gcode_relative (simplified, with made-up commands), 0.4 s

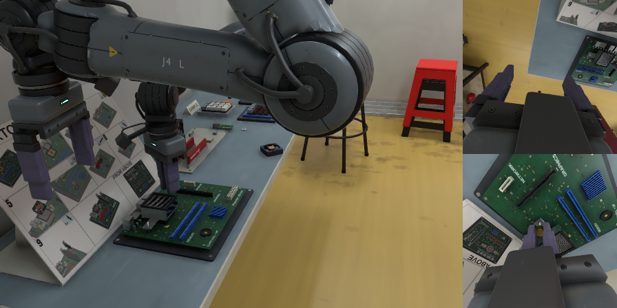R 210 -83 67, -1 0 -100, -84 55 0, 15. L 212 242 265, 0 0 -100, 0 -100 0, 94. Base. Camera -187 721 550, 27 -86 -42, -96 -27 -5

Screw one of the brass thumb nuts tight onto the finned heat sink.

T1 G91 G1 X0.2 Y-1.2 Z-14.3 A0.0 B0.0 C0.0 S9.4
